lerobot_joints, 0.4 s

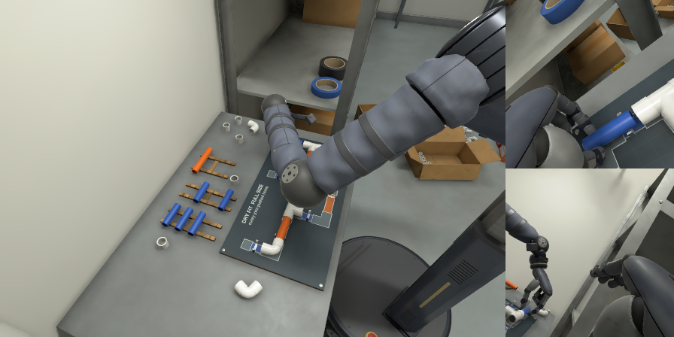R joints -47 39 -19 122 -4 33 13, 259 -102 152, 61 61 -50, 36 35 86, 96, tips 15 -12 123, 21 106 124, 4 106 125, -13 107 122, -28 104 102. L joints 24 38 -43 90 64 -53 -34, 501 168 29, 1 0 -100, -51 86 0, 6, tips 16 -33 124, 16 -63 125, 7 -45 62, -10 -43 56, -22 -42 51. Torso joints 841. Camera -36 718 700, 54 -41 -73, -61 -79 -1
{"right_j1.pos": -47.0, "right_j2.pos": 39.0, "right_j3.pos": -18.6, "right_j4.pos": 121.8, "right_j5.pos": -3.6, "right_j6.pos": 33.0, "right_j7.pos": 13.3, "right_grip.pos": 100, "right_thumb_x.pos": 15.0, "right_thumb_y.pos": -12.1, "right_thumb_z.pos": 123.1, "right_index_x.pos": 21.1, "right_index_y.pos": 105.7, "right_index_z.pos": 124.2, "right_middle_x.pos": 4.0, "right_middle_y.pos": 106.4, "right_middle_z.pos": 125.3, "right_ring_x.pos": -12.5, "right_ring_y.pos": 106.7, "right_ring_z.pos": 121.6, "right_little_x.pos": -28.1, "right_little_y.pos": 104.4, "right_little_z.pos": 102.2, "left_j1.pos": 24.2, "left_j2.pos": 38.5, "left_j3.pos": -43.0, "left_j4.pos": 90.5, "left_j5.pos": 63.6, "left_j6.pos": -52.9, "left_j7.pos": -33.9, "left_grip.pos": 6, "left_thumb_x.pos": 16.4, "left_thumb_y.pos": -33.2, "left_thumb_z.pos": 123.9, "left_index_x.pos": 16.4, "left_index_y.pos": -62.8, "left_index_z.pos": 124.7, "left_middle_x.pos": 6.8, "left_middle_y.pos": -45.1, "left_middle_z.pos": 62.4, "left_ring_x.pos": -9.8, "left_ring_y.pos": -42.9, "left_ring_z.pos": 55.9, "left_little_x.pos": -21.9, "left_little_y.pos": -41.7, "left_little_z.pos": 51.1, "t1.pos": 840.7}

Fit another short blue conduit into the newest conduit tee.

{"right_j1.pos": -47.0, "right_j2.pos": 39.0, "right_j3.pos": -18.6, "right_j4.pos": 121.8, "right_j5.pos": -3.6, "right_j6.pos": 33.0, "right_j7.pos": 13.2, "right_grip.pos": 100, "right_thumb_x.pos": 14.9, "right_thumb_y.pos": -12.0, "right_thumb_z.pos": 123.1, "right_index_x.pos": 21.1, "right_index_y.pos": 105.6, "right_index_z.pos": 124.3, "right_middle_x.pos": 3.9, "right_middle_y.pos": 106.3, "right_middle_z.pos": 125.3, "right_ring_x.pos": -12.6, "right_ring_y.pos": 106.7, "right_ring_z.pos": 121.6, "right_little_x.pos": -28.2, "right_little_y.pos": 104.3, "right_little_z.pos": 102.2, "left_j1.pos": 23.2, "left_j2.pos": 38.6, "left_j3.pos": -43.2, "left_j4.pos": 91.9, "left_j5.pos": 62.6, "left_j6.pos": -52.5, "left_j7.pos": -32.6, "left_grip.pos": 0, "left_thumb_x.pos": 18.2, "left_thumb_y.pos": -47.6, "left_thumb_z.pos": 119.5, "left_index_x.pos": 17.8, "left_index_y.pos": -48.1, "left_index_z.pos": 119.7, "left_middle_x.pos": 6.8, "left_middle_y.pos": -45.1, "left_middle_z.pos": 62.4, "left_ring_x.pos": -10.0, "left_ring_y.pos": -42.3, "left_ring_z.pos": 56.1, "left_little_x.pos": -21.5, "left_little_y.pos": -41.8, "left_little_z.pos": 51.2, "t1.pos": 840.7}
